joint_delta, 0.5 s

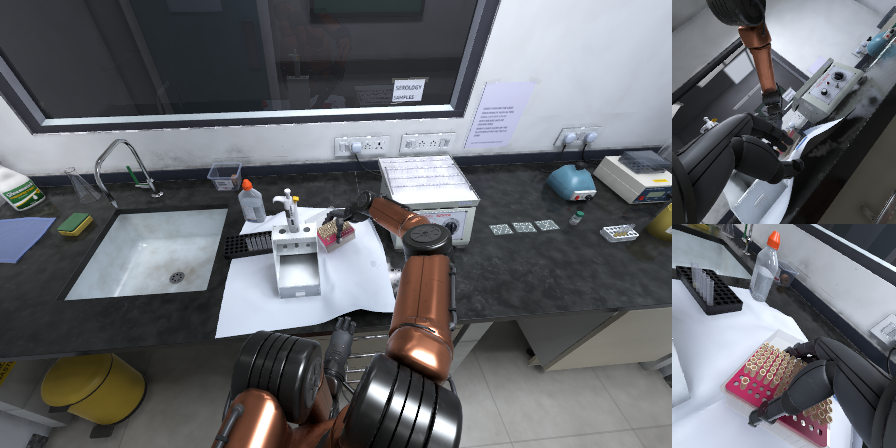R joints 76 78 64 51 -48 36 -20, 499 -590 77, 12 33 -94, 94 -35 0, 81, tips 12 -9 103, 18 85 106, 3 90 105, -10 91 102. L joints -63 102 -3 98 -2 -86 -6, 231 -354 65, 30 -68 -67, -28 61 -74, 22, tips 13 -22 104, 18 -56 105, 4 -57 105, -11 -57 102. Torso joints 281. Camera 33 -63 813, 46 -54 -70, -76 -65 0

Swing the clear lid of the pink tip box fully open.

R477504489488497486515488t500514503i499498500m502491501r500497501 L500500500500500500500501t500500500i500499499m500500500r500500500
